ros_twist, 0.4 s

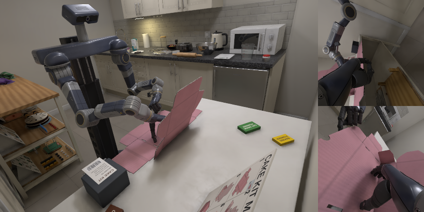R 627 -40 16, 27 0 -96, 7 100 2, 89, tips 15 -6 124, 21 99 125, 4 98 125, -12 99 122, -28 98 106. L 444 148 -23, 59 -10 -80, -2 99 -14, 0, tips 32 -77 95, 29 -110 121, 5 -41 64, -10 -38 58, -22 -37 54. Base. Camera 1133 -572 546, -62 65 -45, 76 64 -11

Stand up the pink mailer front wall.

right_twist: {linear: {x: 0.001, y: 0.000, z: -0.001}, angular: {x: 0.00, y: 0.00, z: 0.00}}
right_gripper: {position: 0.086}
right_thumb: {thumb_x: 0.000, thumb_y: 0.000, thumb_z: 0.000}
right_index: {index_x: 0.000, index_y: 0.000, index_z: 0.000}
right_middle: {middle_x: 0.000, middle_y: 0.000, middle_z: 0.000}
right_ring: {ring_x: 0.000, ring_y: 0.000, ring_z: 0.000}
right_little: {little_x: 0.000, little_y: 0.000, little_z: 0.000}
left_twist: {linear: {x: 0.069, y: 0.003, z: 0.134}, angular: {x: -0.01, y: 0.06, z: 0.03}}
left_gripper: {position: 0.000}
left_thumb: {thumb_x: 0.000, thumb_y: 0.000, thumb_z: 0.000}
left_index: {index_x: 0.000, index_y: 0.000, index_z: 0.000}
left_middle: {middle_x: 0.000, middle_y: 0.000, middle_z: 0.000}
left_ring: {ring_x: 0.000, ring_y: 0.000, ring_z: 0.000}
left_little: {little_x: 0.000, little_y: 0.000, little_z: 0.000}
cmd_vel: {linear: {x: 0.000, y: 0.000}, angular: {z: 0.000}}
